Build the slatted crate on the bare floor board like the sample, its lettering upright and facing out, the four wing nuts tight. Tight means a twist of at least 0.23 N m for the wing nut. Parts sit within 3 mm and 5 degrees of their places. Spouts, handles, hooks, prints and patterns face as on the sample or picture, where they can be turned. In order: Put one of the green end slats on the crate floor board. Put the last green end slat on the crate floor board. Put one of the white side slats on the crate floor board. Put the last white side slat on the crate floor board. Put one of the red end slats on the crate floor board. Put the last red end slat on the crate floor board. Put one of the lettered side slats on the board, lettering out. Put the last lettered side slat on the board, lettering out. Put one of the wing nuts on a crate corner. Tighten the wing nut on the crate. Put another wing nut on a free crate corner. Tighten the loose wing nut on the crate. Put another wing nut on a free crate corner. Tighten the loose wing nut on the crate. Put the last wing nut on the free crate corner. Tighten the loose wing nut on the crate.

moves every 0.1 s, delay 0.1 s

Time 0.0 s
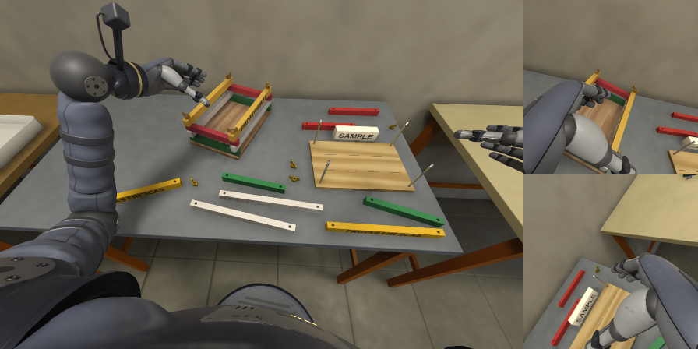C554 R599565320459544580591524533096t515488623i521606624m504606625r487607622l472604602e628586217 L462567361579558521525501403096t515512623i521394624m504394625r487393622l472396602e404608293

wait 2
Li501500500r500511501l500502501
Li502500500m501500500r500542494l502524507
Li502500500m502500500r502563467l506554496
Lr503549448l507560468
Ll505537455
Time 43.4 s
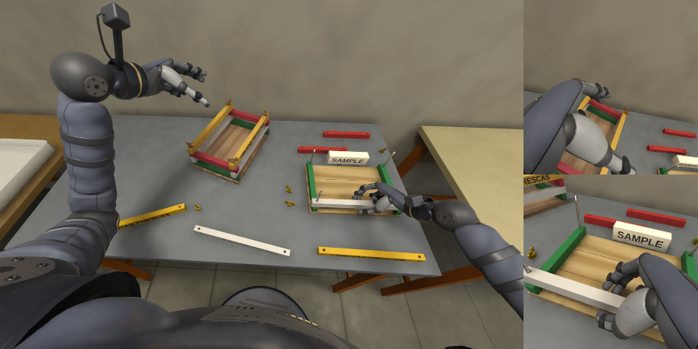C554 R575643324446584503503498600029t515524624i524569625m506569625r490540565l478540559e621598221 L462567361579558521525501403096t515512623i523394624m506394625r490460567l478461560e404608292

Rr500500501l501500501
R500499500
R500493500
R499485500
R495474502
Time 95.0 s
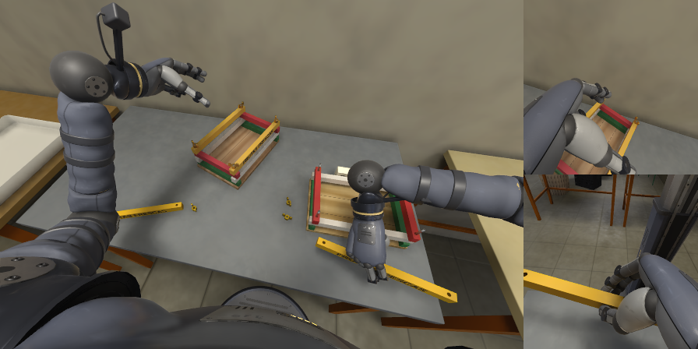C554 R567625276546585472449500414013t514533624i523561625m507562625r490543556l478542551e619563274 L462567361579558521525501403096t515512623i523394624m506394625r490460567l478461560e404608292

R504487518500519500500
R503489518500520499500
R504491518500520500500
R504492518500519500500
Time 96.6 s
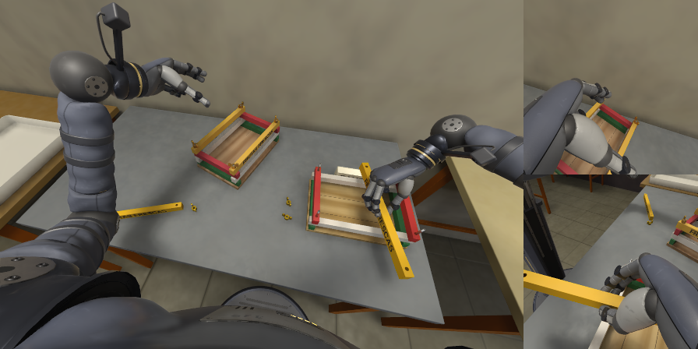C554 R572614306492585447401499513013t514533624i523561625m507562625r490543556l478542551e629559259 L462567361579558521525501403096t515512623i523394624m506394625r490460567l478461560e404608292

R504498516500520500500
R504498516501519500500
R504499516501519500500
R504500516500520500500t503518494m499491496
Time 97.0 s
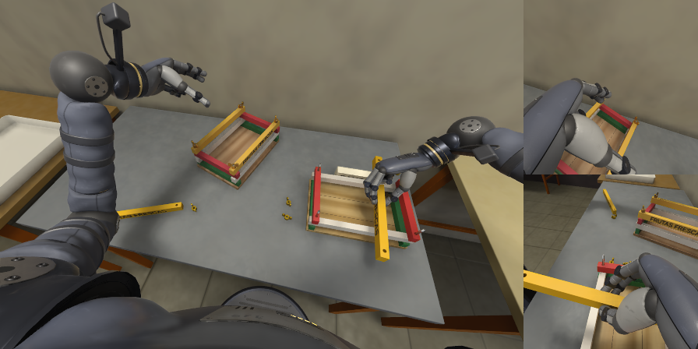C554 R573613313477585452409499541013t514533624i523561625m507562625r490543556l478542551e630559255 L462567361579558521525501403096t515512623i523394624m506394625r490460567l478461560e404608292

R504500516500520500500
R504500516501519500500
R504500515501519500500e504495489
R504500515500520500500
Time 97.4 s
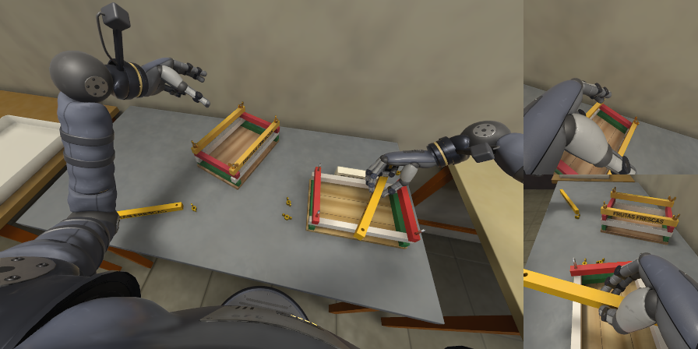C554 R574613320465585461425499566012t514533624i523561625m506561625r490543556l478542551e632559250 L462567361579558521525501403096t515512623i523394624m506394625r490460567l478461560e404608292

R503500516500520500500
R503501516501520500500
R503502515501519500500
R504502515500519500500
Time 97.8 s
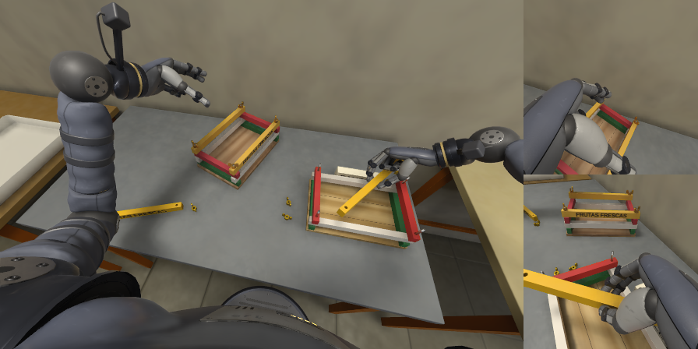C554 R576614327454585473447499585012t514533624i523561625m506561625r490543556l478542551e633558246 L462567361579558521525501403096t515512623i523394624m506394625r490460567l478461560e404608292

R503502515500520500500
R503502515501520500500
R503503515501519500500
R503504515500520500500
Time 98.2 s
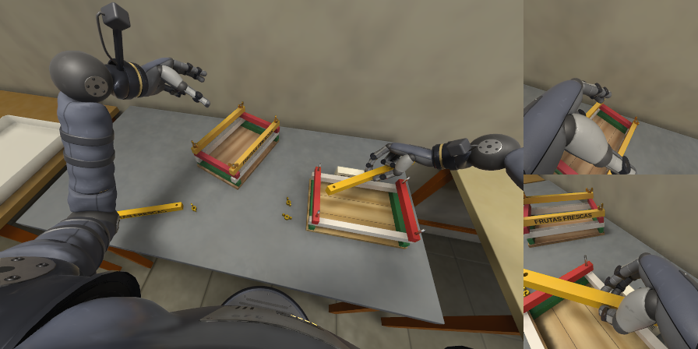C554 R577615335448585487473498596012t514533624i523561625m506561625r490543556l478542551e634557244 L462567361579558521525501403096t515512623i523394624m506394625r490460567l478461560e404608292

R503504515500520500500e500490503
R503504515500520500500e499489506
R502505515500519500500
R501506513500517500500
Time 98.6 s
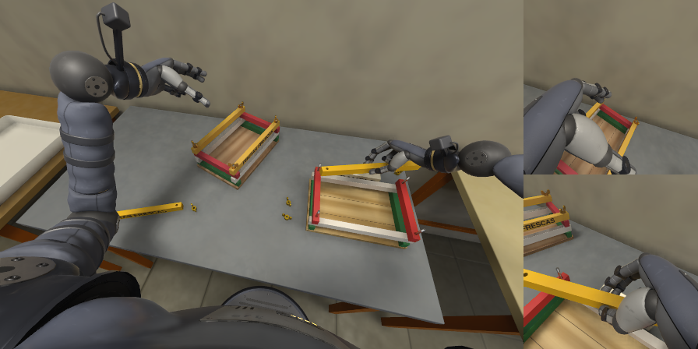C554 R578617342447585503502498600012t514533624i523561625m506561625r490543556l478542551e633554246 L462567361579558521525501403096t515512623i523394624m506394625r490460567l478461560e404608292

R501506509500512500500
R501505506500508500500
R501504503
R501501501501502500500
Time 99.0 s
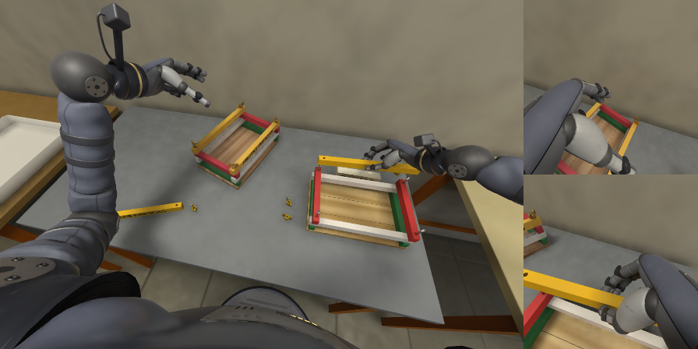C554 R578620346448585511518498598012t514533624i523561625m506561625r490543556l478542551e633554248 L462567361579558521525501403096t515512623i523394624m506394625r490460567l478461560e404608292

hold
hold
R499502499499501500500
R498506498499502500500
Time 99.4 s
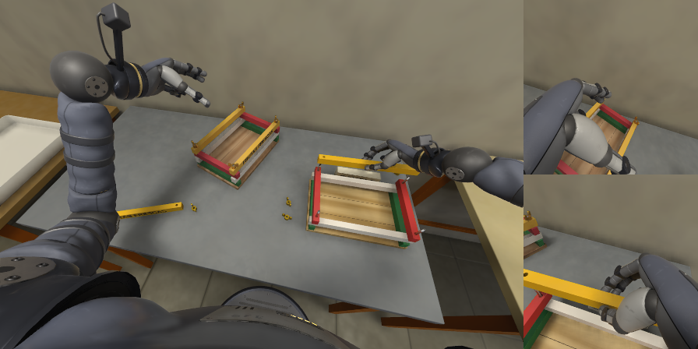C554 R579620346448585512519498598012t514533624i523561625m506561625r490543556l478542551e633554248 L462567361579558521525501403096t515512623i523394624m506394625r490460567l478461560e404608292

R498508498500502500500
R499508498500502500500
R500507499
R500507499
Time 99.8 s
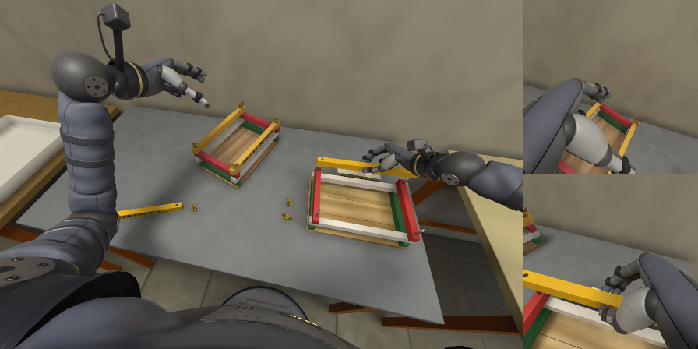C554 R578623345449585513522498598013t514533624i523561625m506561625r490543556l478542551e633556248 L462567361579558521525501403096t515512623i523394624m506394625r490460567l478461560e404608292

R500506499500500501500
R500504499
hold
hold
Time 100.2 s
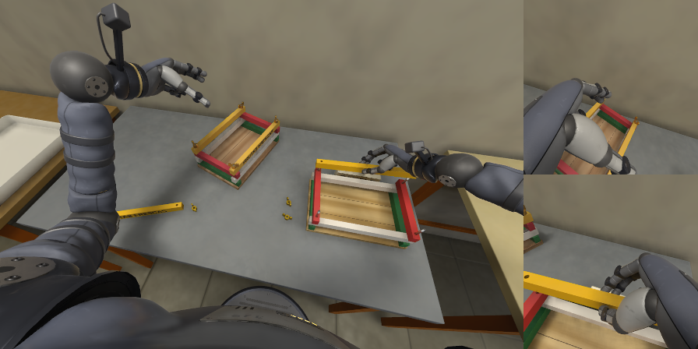C554 R578624346449585513521498598013t515533624i523561625m506561625r490543556l478542551e633556249 L462567361579558521525501403096t515512623i523394624m506394625r490460567l478461560e404608293

R500500499t501518494i499490496
R500496499
R500492499
R500490499
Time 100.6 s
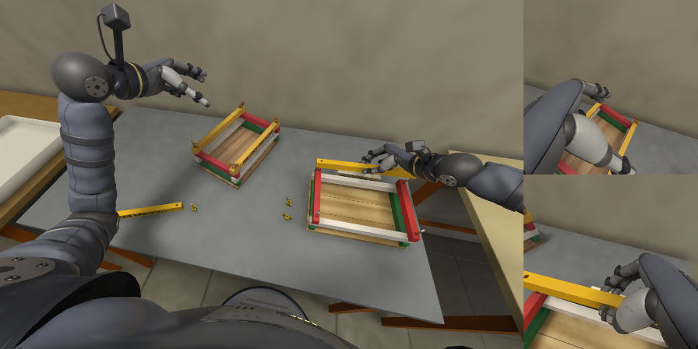C554 R578623345449585513522498598012t514533624i524561625m506561625r490543556l478542551e633555248 L462567361579558521525501403096t515512623i523394624m506394625r490460567l478461560e404608292

R500493500
R500497500
hold
hold
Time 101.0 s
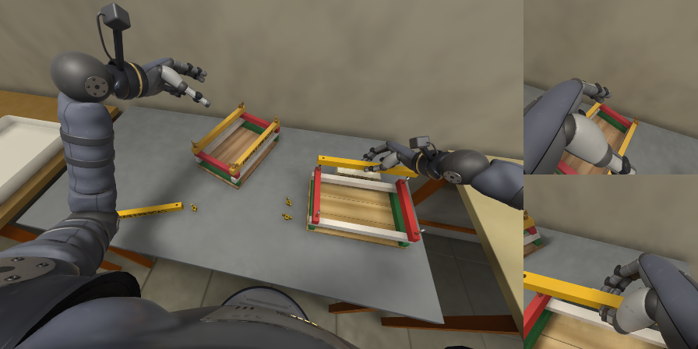C554 R578620345448584513522498598012t514533624i524560625m506561625r490543556l478542551e633555247 L462567361579558521525501403096t515512623i523394624m506394625r490460567l478461560e404608292

R500501500499501500500
R500503500498502500500
R499506501498502500500
R499507501499502499500
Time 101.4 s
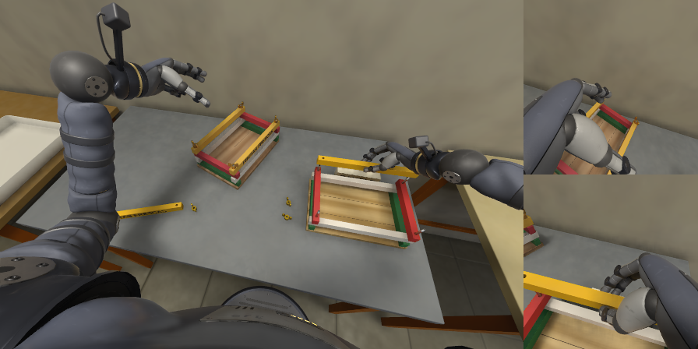C554 R578621345448585512524500597012t514533624i524560625m506561625r490543556l478542551e633555248 L462567361579558521525501403096t515512623i523394624m506394625r490460567l478461560e404608292

R500507500
R500506499
R500505499
hold
